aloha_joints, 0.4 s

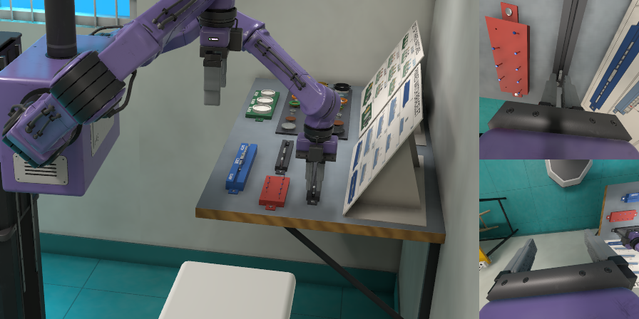R joints 138 46 83 103 76 140 -172, 387 -173 391, 0 0 -100, 0 100 0, 94. L joints 114 21 39 76 -33 -70 -42, 594 189 41, 0 0 -100, 100 -8 0, 14. Torso joints 714. Base. Camera 530 -1562 868, -6 91 -40, 100 8 3
[1.995, 0.368, 0.675, 1.319, -0.579, -1.224, -0.727, 0.15, 2.409, 0.808, 1.455, 1.799, 1.319, 2.451, -3.009, 1.00, 0.714, 0.000, 0.000, 0.000]

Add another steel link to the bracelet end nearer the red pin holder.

[1.978, 0.363, 0.670, 1.313, -0.590, -1.203, -0.732, 0.15, 2.409, 0.807, 1.455, 1.799, 1.319, 2.451, -3.010, 1.00, 0.714, 0.000, 0.000, 0.000]
